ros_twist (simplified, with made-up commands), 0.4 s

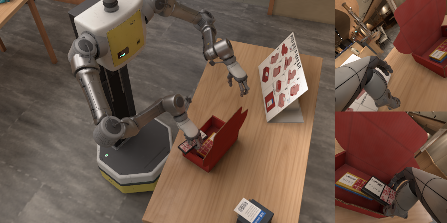R 588 -94 128, 0 -1 -100, 98 -17 0, 53, tips 13 14 134, 26 84 135, 7 84 135, -11 47 60. L 581 285 162, 9 0 -100, -98 17 -9, 75, tips 11 -6 134, 26 -96 135, 7 -97 135, -11 -43 71. Base. Camera 1189 -866 1592, -43 45 -78, 76 64 -5

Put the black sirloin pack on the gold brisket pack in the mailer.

right_twist: {linear: {x: 0.046, y: 0.204, z: -0.012}, angular: {x: -0.01, y: -0.01, z: 0.38}}
right_gripper: {position: 0.039}
right_thumb: {thumb_x: 0.000, thumb_y: 0.000, thumb_z: 0.000}
right_index: {index_x: 0.000, index_y: 0.000, index_z: 0.000}
right_middle: {middle_x: 0.000, middle_y: 0.000, middle_z: 0.000}
right_ring: {ring_x: 0.000, ring_y: 0.000, ring_z: 0.000}
left_twist: {linear: {x: 0.000, y: 0.001, z: 0.000}, angular: {x: 0.00, y: 0.00, z: 0.00}}
left_gripper: {position: 0.075}
left_thumb: {thumb_x: 0.000, thumb_y: 0.000, thumb_z: 0.000}
left_index: {index_x: 0.000, index_y: 0.000, index_z: 0.000}
left_middle: {middle_x: 0.000, middle_y: 0.000, middle_z: 0.000}
left_ring: {ring_x: 0.000, ring_y: 0.000, ring_z: 0.000}
cmd_vel: {linear: {x: 0.000, y: 0.000}, angular: {z: 0.000}}
